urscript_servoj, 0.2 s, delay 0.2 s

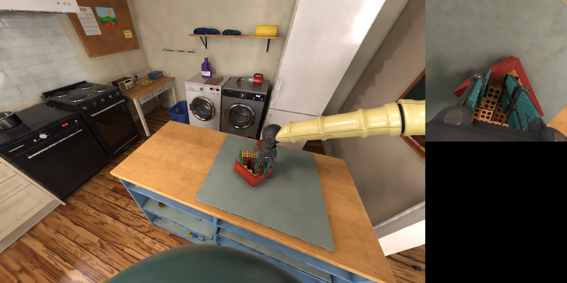R joints 118 32 48 115 103 58 -116, 658 -97 105, 1 0 -100, -11 99 0, 34. Torso joints 701. Base. Camera 132 22 699, 74 20 -65, 26 -97 0
servoj([2.0647, 0.5564, 0.8453, 2.0048, 1.7966, 1.0082, -2.0242])
rq_move(177)
set_torso([0.701])
set_base([0.000, 0.000, 0.0000])

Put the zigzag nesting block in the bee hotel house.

servoj([2.1029, 0.5577, 0.8713, 1.9707, 1.8670, 1.0560, -1.9995])
rq_move(170)
set_base([0.000, 0.000, 0.0002])
